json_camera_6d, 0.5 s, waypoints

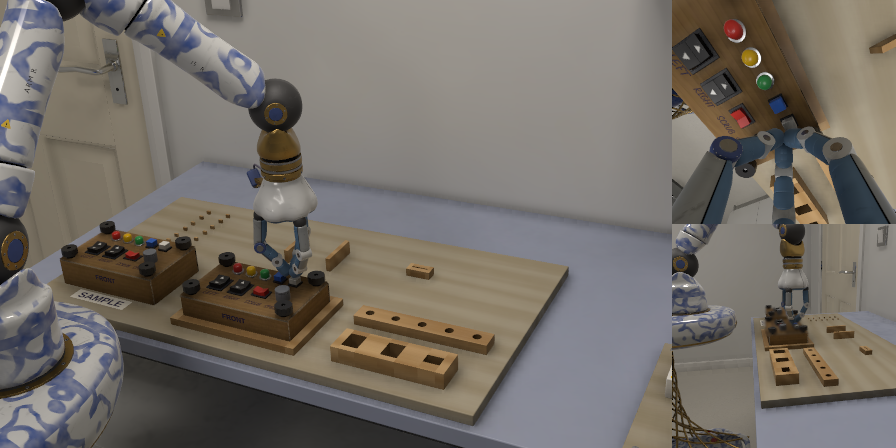R -66 63 1396, 7 90 44, 100 -8 1, 0, tips 0 -8 146, 7 4 146, -7 4 146. Base. Camera 766, -7 -90 -44
{"arm": {"position": [-0.066, 0.063, 1.396], "rotation": [-0.049, -0.436, 0.899, 0.996, -0.084, 0.013], "gripper": 0.000, "thumb": [0.000, -0.008, 0.146], "index": [0.007, 0.004, 0.146], "middle": [-0.007, 0.004, 0.146]}, "base": [0.000, 0.000, 0.000]}

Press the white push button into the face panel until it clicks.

{"arm": {"position": [-0.062, 0.070, 1.409], "rotation": [-0.002, -0.444, 0.896, 0.997, -0.066, -0.030], "gripper": 0.003, "thumb": [0.000, -0.010, 0.147], "index": [0.008, 0.005, 0.147], "middle": [-0.008, 0.005, 0.147]}, "base": [0.000, 0.000, 0.000]}
